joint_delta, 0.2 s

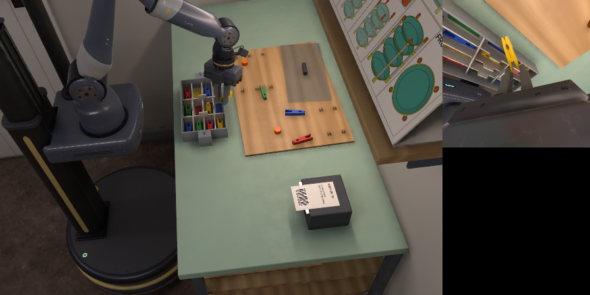R joints -4 33 93 -13 63 134, 456 -19 929, -14 -21 -97, 83 -55 0, 17. Torso joints 494. Base. Camera 458 -1029 1922, -1 63 -77, 99 -8 -8

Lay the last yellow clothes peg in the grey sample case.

R445477539473498486498 B500500500
